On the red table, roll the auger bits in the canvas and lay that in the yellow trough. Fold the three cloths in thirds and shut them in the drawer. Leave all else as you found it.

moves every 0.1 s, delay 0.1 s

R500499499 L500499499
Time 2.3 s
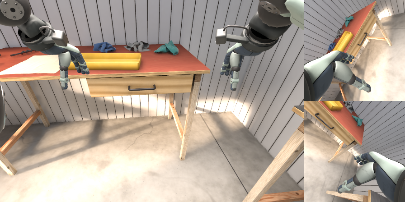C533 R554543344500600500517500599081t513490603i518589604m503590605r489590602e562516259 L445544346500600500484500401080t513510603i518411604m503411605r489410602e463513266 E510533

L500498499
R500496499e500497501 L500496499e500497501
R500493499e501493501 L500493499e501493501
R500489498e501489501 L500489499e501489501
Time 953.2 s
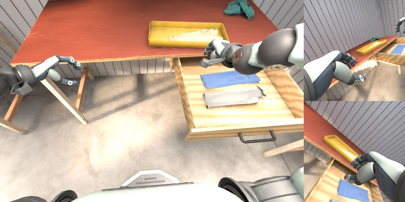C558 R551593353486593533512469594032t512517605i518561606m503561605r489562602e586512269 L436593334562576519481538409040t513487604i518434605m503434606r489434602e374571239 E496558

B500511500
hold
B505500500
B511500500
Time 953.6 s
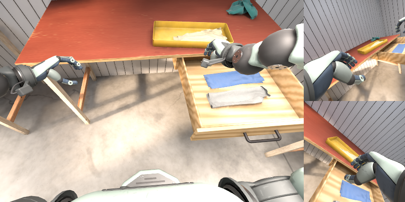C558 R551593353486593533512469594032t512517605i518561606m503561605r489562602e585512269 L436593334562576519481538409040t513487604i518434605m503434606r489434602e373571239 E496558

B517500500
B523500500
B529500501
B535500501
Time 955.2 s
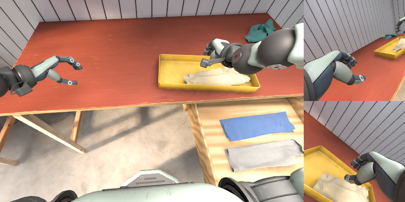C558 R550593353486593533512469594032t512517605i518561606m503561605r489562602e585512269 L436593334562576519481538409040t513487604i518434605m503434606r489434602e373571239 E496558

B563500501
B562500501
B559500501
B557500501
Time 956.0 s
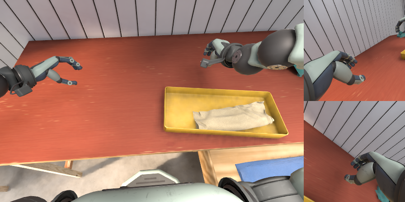C558 R550593352486594533512469594032t512517605i518561606m503561605r489562602e585512268 L436593333562576519481537409040t513487604i518434605m503434606r489434602e373571238 E496558

B535500500
B529500500
B524500501
B518500500
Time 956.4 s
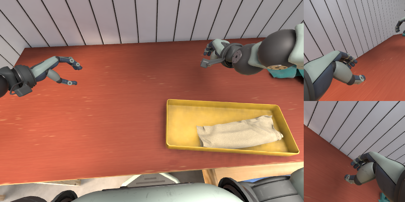C558 R550593352486594533512469594032t512517605i518561606m503561605r489562602e585511267 L436593333562576519481537409040t513487604i518434605m503434606r489434602e373571238 E496558

B512500500
hold
hold
hold
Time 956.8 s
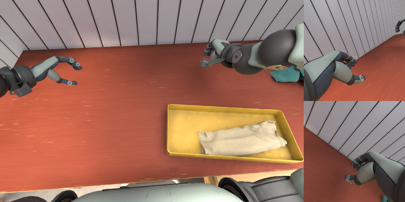C558 R550593352486594533512469594032t512517605i518561606m503561605r489562602e585511267 L436593333562576519481537409040t513487604i518434605m503434606r489434602e373571238 E496558

E495497
E474484
E442463
E408442
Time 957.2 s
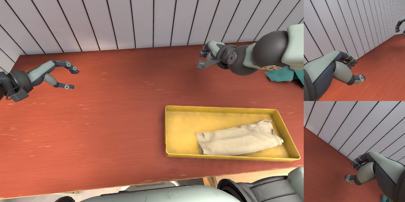C555 R540594356484593531504469595032t512517605i518561606m503561605r489562602e582513275 L428594327560576524489537408040t513487604i518434605m503434606r489434602e373572227 E491555

E386428
E384427
E402438
E435459
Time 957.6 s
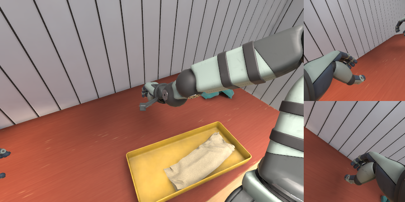C538 R481599357471593521461469587032t512517605i518561606m503561605r489562602e554518304 L393600282543576548531537413040t513487604i518434605m503434606r489434602e389577168 E465538

hold
hold
hold
hold
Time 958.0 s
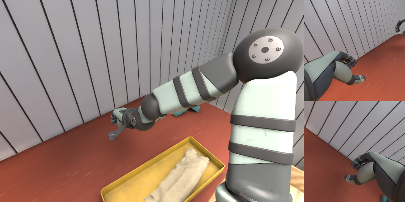C534 R466601354469593517451469581032t512517605i518561606m503561605r489562602e545520309 L388601268537576553542537417040t513487604i518434605m503434606r489434602e397579154 E458534

hold
hold
R509501506500501500500
R518502513500502499500
R528502521499504499500
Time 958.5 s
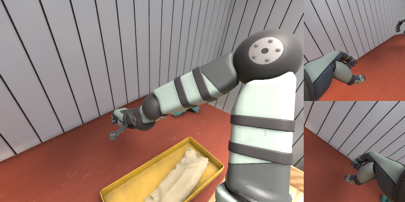C534 R469601356470594517452469582032t512517605i518561606m503561605r489562602e548521310 L388601268537576553542537417040t513487604i518434605m503434606r489434602e397579154 E458534

R533502525499505499500
R532503524499505499500
R527502521500504499500e528518510
R523502518500503499500e542540523
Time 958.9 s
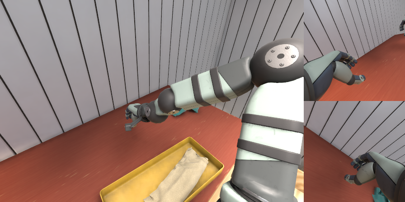C534 R480603366472594518457471585032t512517605i518561606m503561605r489562602e558526312 L388601268537576553542538417040t513487604i518434605m503434606r489434602e397579154 E458534

R527502521499504499500e554564531
R534503526499505499500e549574527
R538504529499506499500e539569517
R537504528499505499500e527560509
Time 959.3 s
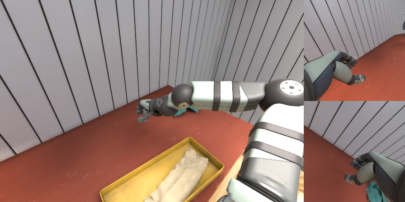C534 R492604375474595518461473588032t512517605i518561606m503561605r489562602e578553322 L387601268537576553542537417040t513487604i518434605m503434606r489434602e396579154 E458534

R536504527499505498500e518551505
R536504527499505498500e513544502
R536504527499506498500e508532500
R536504527499506499500e506524499
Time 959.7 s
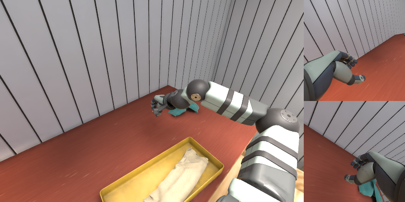C534 R507606387478596518467475591032t512517605i518561606m503561605r489562602e584572323 L387601268537576553542537417040t513487604i518434605m503434606r489434602e397579154 E458534

R535504526500505499500e504517498
R535503527500505498500e504511498
R535503527500505498500
R536504527499505498500
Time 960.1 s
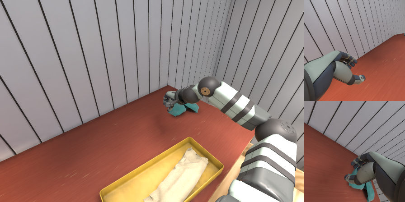C534 R522608399481596519473477593032t512517605i518561606m503561605r489562602e586578322 L387601268537576553542537417040t513487604i518434605m503434606r489434602e396579154 E458534

R535503527499505499500
R535503527499505499500
R533502525500505499500
R530502523500505498500
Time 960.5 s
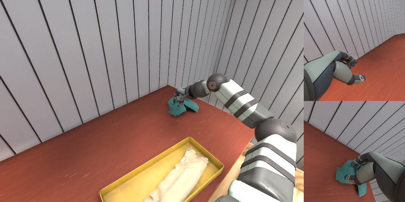C534 R536610411484597518479478595032t512517605i518561606m503561605r489562602e586577323 L387601268537576553542537417040t513487604i518434605m503434606r489434602e396579154 E458534

R524502518500504498500
R518500513500503499500e496495505
R510500506
hold
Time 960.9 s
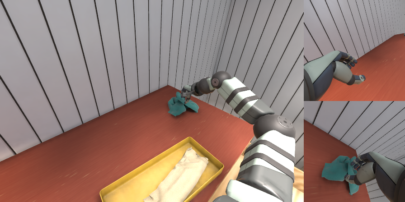C534 R544611417486597518483480596032t512517605i518561606m503561605r489562602e584575324 L387601268537576553542537417040t513487604i518434605m503434606r489434602e396579154 E458534

R500498500
R500498499
hold
R498500498501503499500t500498500i500502500m500502500r500502500
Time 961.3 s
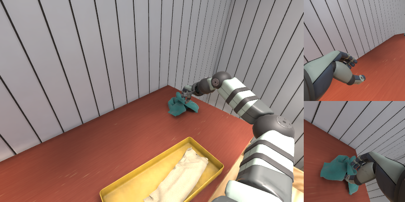C534 R544611417486597519483479596032t512517605i518561606m503561605r489562602e584575324 L387601268537576553542537417040t513487604i518434605m503434606r489434602e396579154 E458534

R496502498502507499500
R493504498503511498500
R491505498504514497500
R489505498504515497500
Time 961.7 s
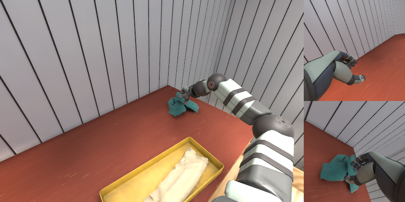C534 R542612417492597524497476597035t512515604i518563606m503563605r489564602e583575324 L387601268537576553542537417040t513487604i518434605m503434606r489434602e396579154 E458534

R488505498504516497500
R488505498505516497500
R488505498505516497500
R489506499505516497500
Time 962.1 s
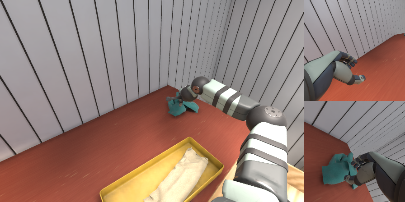C534 R538615417502595531518469594035t512515604i518563606m503563605r489564602e577568328 L387601268537576553542537417040t513487604i518434605m503434606r489434602e396579154 E458534

R489506499504516497500
R489507499504516497500
R488506499505516497500
R488507499505516497500
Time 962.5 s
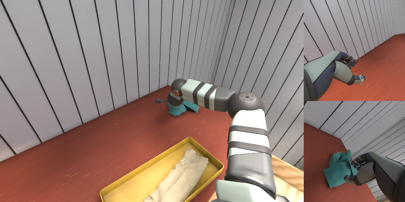C534 R534618417515593535537462585035t512515604i518563606m503563605r489564602e561561335 L387601268537576553542537417040t513487604i518434605m503434606r489434602e397579154 E458534

R488509498504516498500
R489511499504516498500
R490513500504516497500e444508508
R492516501504514498500e448511505
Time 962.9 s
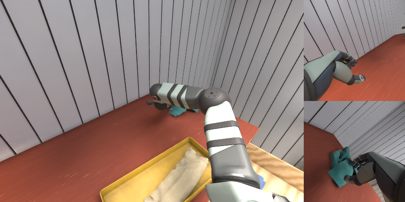C534 R530622417527590535553456572035t512515604i518563606m503563605r489564602e540562339 L388601268537576553542537417040t513487604i518434605m503434606r489434602e397579154 E458534

R495519501503511499500e457513502
R498519501501507499500e469515501
R500515501500503500500e482512501
R501509500500501500500
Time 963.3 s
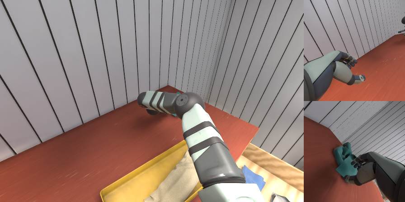C534 R528629418532588534560453565035t512515604i518563606m503563605r489564602e527567340 L388601268537576553542537417040t513487604i518434605m503434606r489434602e397579153 E458534

hold
R501500499
hold
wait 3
R500499500
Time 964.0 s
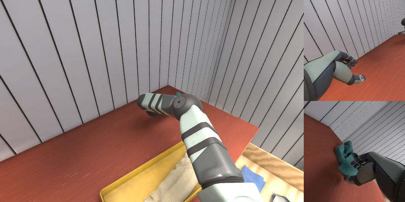C534 R528630418532588534560453565035t512515604i518563606m503563605r489564602e527568340 L388601268537576553542537417040t513487604i518434605m503434606r489434602e397579154 E458534

hold
hold
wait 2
R501500499
R501501499e494499499
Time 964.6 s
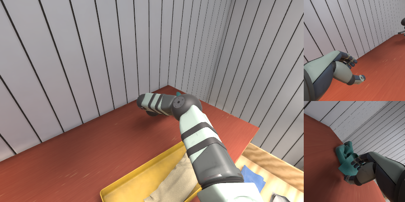C534 R528630418532588534560453565035t512515604i518563606m503563605r489564602e527568340 L388601268537576553542537417040t513487604i518434605m503434606r489434602e397579154 E458534

R501502499e492499499
R501501500e493500499
R501502499e495502500
R501502499e495502500
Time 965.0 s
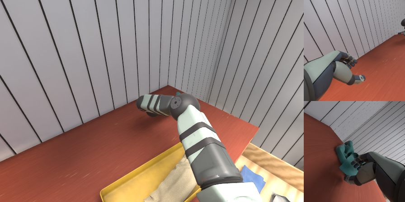C534 R528631418532588534560453564035t512515604i518563606m503563605r489564602e525567339 L388601268537576553542537417040t513487604i518434605m503434606r489434602e397579154 E458534

R501502499e493500499
R502501499
R501501499
R501502499
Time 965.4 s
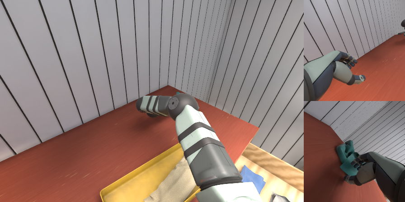C534 R529632418532588534560453564035t512515604i518563606m503563605r489564602e524567339 L388601268537576553542537417040t513487604i518434605m503434606r489434602e397579154 E458534

R501502499
R501502499
R501502499
R501502499
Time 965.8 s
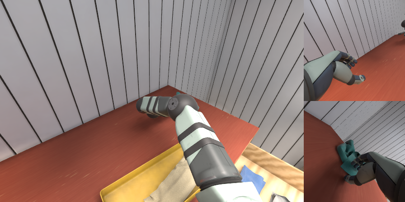C534 R528633418532588534560453564035t512516604i518563606m503563605r489564602e523568339 L388601268537576553542538417040t513487604i518434605m503434606r489434602e397579154 E458534

R501499500
Rt500498500
hold
hold
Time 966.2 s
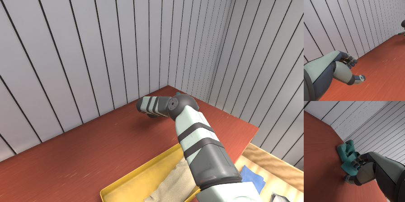C534 R528633418532588534560453565036t512515604i518563606m503563605r489564602e523568339 L388601268537576553542537417040t513487604i518434605m503434606r489434602e397579154 E458534

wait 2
R502500499
R504500499501501499500
R506499499502501498500
R506499499
R506500500501500499500
